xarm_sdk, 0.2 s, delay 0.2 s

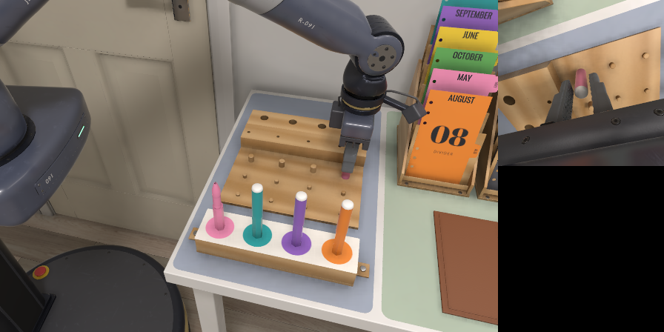R 658 117 43, 0 0 -100, -17 -99 0, 25. Base. Camera 535 -436 537, -8 72 -69, 100 10 -2
arm.set_servo_cartesian([658.0, 116.7, 43.0, 179.8, 0.1, -9.6])
arm.set_gripper_position(192)
base.move(0.0, 0.0, 0.0)

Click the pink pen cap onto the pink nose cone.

arm.set_servo_cartesian([657.8, 116.4, 43.1, 179.8, 0.1, -9.6])
arm.set_gripper_position(0)
base.move(-0.2, 0.0, 0.0)
